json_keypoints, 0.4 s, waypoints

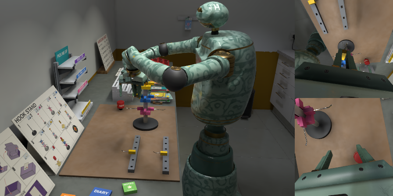R 540 -123 933, 0 43 -90, 100 1 0, 77. L 446 199 1067, -10 -22 -97, 90 -43 1, 13. Base. Camera 327 1412 1549, 5 -92 -38, -100 -6 0
{"right": {"points": [540.7, -174.7, 1041.2, 492.1, -123.9, 932.6, 588.6, -122.8, 932.8]}, "left": {"points": [457.9, 225.0, 1183.6, 460.9, 191.8, 1067.2, 431.4, 205.9, 1067.0]}, "base": [0.0, 0.0, 0.000]}

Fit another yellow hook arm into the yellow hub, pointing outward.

{"right": {"points": [540.7, -174.9, 1041.2, 492.1, -124.1, 932.6, 588.6, -122.9, 932.9]}, "left": {"points": [471.2, 117.4, 1220.9, 482.4, 87.2, 1104.9, 462.4, 87.3, 1104.7]}, "base": [0.1, 0.1, -0.001]}
